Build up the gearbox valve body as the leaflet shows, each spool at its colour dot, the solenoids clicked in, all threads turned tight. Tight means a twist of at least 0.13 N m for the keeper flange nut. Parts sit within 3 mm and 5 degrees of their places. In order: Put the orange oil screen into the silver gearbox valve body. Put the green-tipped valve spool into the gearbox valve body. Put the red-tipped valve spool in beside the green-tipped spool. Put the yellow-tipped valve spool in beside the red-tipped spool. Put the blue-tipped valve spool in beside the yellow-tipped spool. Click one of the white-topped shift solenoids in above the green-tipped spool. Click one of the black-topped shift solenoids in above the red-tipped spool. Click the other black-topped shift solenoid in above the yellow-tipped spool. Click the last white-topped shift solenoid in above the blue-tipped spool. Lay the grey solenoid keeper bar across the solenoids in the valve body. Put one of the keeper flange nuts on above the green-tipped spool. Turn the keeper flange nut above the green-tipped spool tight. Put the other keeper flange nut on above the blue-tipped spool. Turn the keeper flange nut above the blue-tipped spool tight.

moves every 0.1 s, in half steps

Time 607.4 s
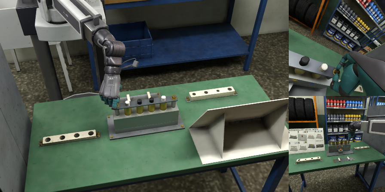C542 R468715474499600501496501400001t517532605i519564605m507532571r492528566l483531557e454662522

R497498496498394499500
R497498494498398499500t500499499m500500501r500500501
R497500494498398499500t500501499i499500500m500502507r500500504l499501504
R498502495498394499500m500502509r500500505l499500506
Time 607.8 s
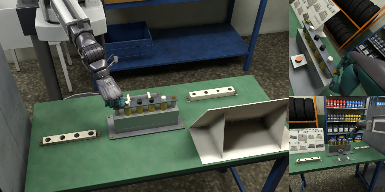C542 R468715474498600500568501426003t518531604i519564605m507532575r492528568l482532559e439662516

R501502494501388498500t500501500m499504510r499502508l500500509
R503500495501402498500m499503508r499502507l500500508
R500498496502446496500m500501503r499502505
Rm500501503l500501504
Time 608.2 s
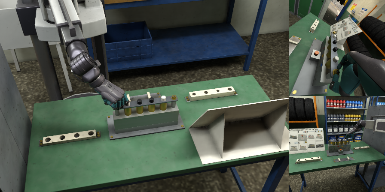C542 R469715473500600500596500473003t518531604i518564605m506535584r491530576l482532568e433662501

R498498499501498498500m500501502r500501502
Rm500501503l500501502
hold
R498500499502496501500t500503500i500497500l500500501
R498500499502490501500t500505500i501495499l500500501
